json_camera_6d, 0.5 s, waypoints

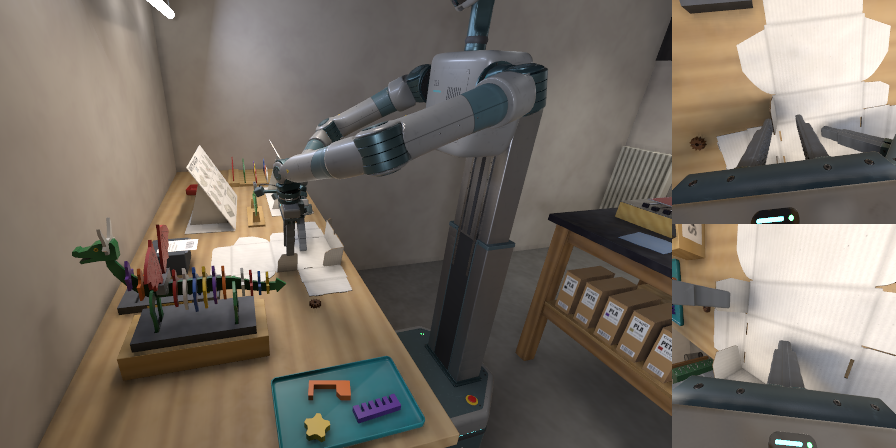R -119 86 1236, 11 98 -16, -27 19 94, 0. L -150 74 1097, -6 87 49, -27 -49 83, 44. Base. Camera 1478, 4 -91 -40
{"right": {"position": [-0.119, 0.086, 1.236], "rotation": [-0.957, 0.063, -0.283, -0.267, 0.189, 0.945], "gripper": 0.000}, "left": {"position": [-0.150, 0.074, 1.097], "rotation": [-0.961, 0.081, -0.265, -0.270, -0.485, 0.832], "gripper": 0.044}, "base": [0.000, 0.000, 0.000]}

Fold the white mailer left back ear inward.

{"right": {"position": [-0.114, 0.094, 1.239], "rotation": [-0.956, 0.081, -0.281, -0.263, 0.185, 0.947], "gripper": 0.000}, "left": {"position": [-0.166, 0.083, 1.155], "rotation": [-0.961, 0.083, -0.263, -0.253, -0.645, 0.722], "gripper": 0.044}, "base": [0.000, 0.000, 0.000]}
